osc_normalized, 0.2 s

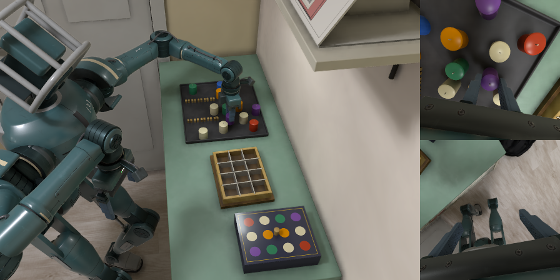R 319 -149 1093, 0 0 -100, 0 -100 0, 110. L 437 457 872, 0 1 -100, 53 -85 -1, 33. Base. Camera 712 -618 1865, -22 66 -71, 95 30 -1

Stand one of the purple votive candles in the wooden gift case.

[0.000, 0.000, 0.000, 0.000, 0.000, 0.000, -1.00, 0.002, 0.001, 0.143, 0.000, 0.000, 0.000, 0.51, 0.000, 0.000, 0.000]
